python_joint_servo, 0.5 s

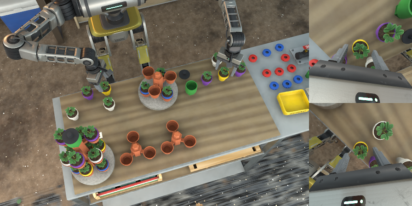R joints 107 49 -109 126 -87 71 16, 361 -142 110, 7 12 -99, 86 -50 0, 72. L joints 84 75 -88 86 -87 80 -35, 452 450 87, 10 -10 -99, -71 -71 0, 72. Torso joints 366. Base. Camera 1114 -66 1325, -43 10 -90, 27 96 -3
right.servo_j([1.860, 0.852, -1.904, 2.200, -1.522, 1.236, 0.275])
right.gripper.move(0.072)
left.servo_j([1.470, 1.310, -1.527, 1.502, -1.517, 1.403, -0.603])
left.gripper.move(0.072)
torso.move(0.366)
base.move(0.000, 0.000, 0.000)

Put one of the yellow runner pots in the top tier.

left.servo_j([1.416, 1.303, -1.544, 1.490, -1.525, 1.333, -0.611])
